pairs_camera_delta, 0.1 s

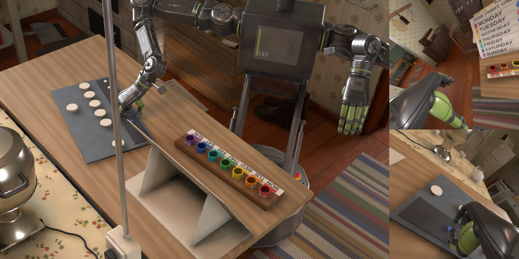R -242 -42 1880, -8 75 66, -88 25 -39, 7, tips 18 31 107, 18 62 108, 7 43 74, -10 40 66, -21 39 59. L 454 -37 1531, -4 74 67, 26 -64 72, 96, tips 15 12 123, 21 -106 124, 4 -106 125, -13 -107 122, -28 -104 102. Base. Camera 1262, 4 -74 -67

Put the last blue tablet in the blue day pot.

R: position x=+0 y=+13 z=+12 thumb thumb_x=+0 thumb_y=+0 thumb_z=+0 index index_x=+0 index_y=+0 index_z=+0 middle middle_x=+0 middle_y=+0 middle_z=-1 ring ring_x=+0 ring_y=+0 ring_z=-1 little little_x=-1 little_y=+0 little_z=+0 | L: position x=+0 y=+0 z=+0 | base forward=+0 left=+0 turn_left=+0.0
